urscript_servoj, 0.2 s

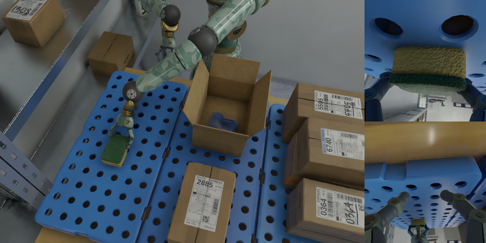R joints 60 15 -76 115 37 -84 -45, 352 97 93, 36 37 -86, -70 71 0, 30, tips 0 -21 97, 0 20 97. L joints 89 23 -124 36 73 -38 -16, 633 305 62, 57 36 -74, -58 81 -5, 44, tips 0 30 97, 0 -25 97. Torso joints 321. Camera 689 795 855, -28 -48 -83, -87 50 0
servoj([1.0505, 0.2549, -1.3275, 2.0060, 0.6438, -1.4725, -0.7937]) # right
rq_move(164) # right
set_thumb([0.000, -0.021, 0.097]) # right
set_index([0.000, 0.020, 0.097]) # right
servoj([1.5561, 0.3996, -2.1658, 0.6225, 1.2805, -0.6692, -0.2710]) # left
rq_move(119) # left
set_thumb([0.000, 0.030, 0.097]) # left
set_index([0.000, -0.025, 0.097]) # left
set_torso([0.321])

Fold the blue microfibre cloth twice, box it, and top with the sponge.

servoj([1.5628, 0.4076, -2.1712, 0.6428, 1.2698, -0.6713, -0.2545]) # left
rq_move(157) # left
set_thumb([0.000, 0.028, 0.097]) # left
set_index([0.000, -0.020, 0.096]) # left
